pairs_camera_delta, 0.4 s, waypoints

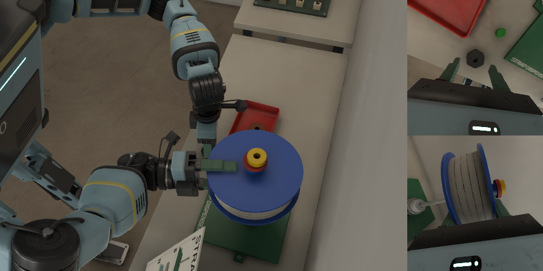R 59 84 926, 100 2 -10, -7 -59 -80, 62. L 15 18 1177, 5 58 81, -7 81 -58, 66. Base. Camera 1020, -5 -59 -81

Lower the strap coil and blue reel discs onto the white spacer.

R: position x=+4 y=+45 z=+61 rotation rx=-0.1 ry=+1.1 rz=-0.6 grip=-40 | L: position x=+0 y=+0 z=+0 | base forward=+0 left=+0 turn_left=+0.0
